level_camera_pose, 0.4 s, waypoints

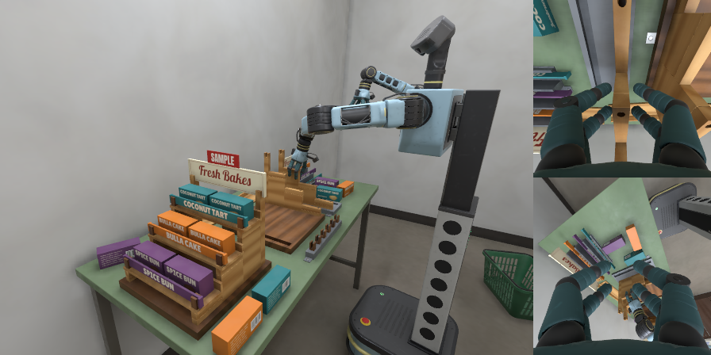R 504 124 1523, -21 97 -11, 47 0 -88, 29, tips 19 -22 131, 19 22 131, -19 23 131, -19 -23 131. L 142 396 1269, -21 97 14, -54 0 -84, 27, tips 19 22 130, 19 -21 130, -19 -22 130, -19 21 130. Base. Camera 532, 0 31 95, 100 0 0
R626531631479597489547500412029t500500500i500500500m500500500r500500500 L535599567479597514446500416027t500500500i500500500m500500500r500500500 B500500500

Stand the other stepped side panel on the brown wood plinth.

Rm500500501r500500501 L536601567479597514446500416027t500498501i500502500m500502501r500497500
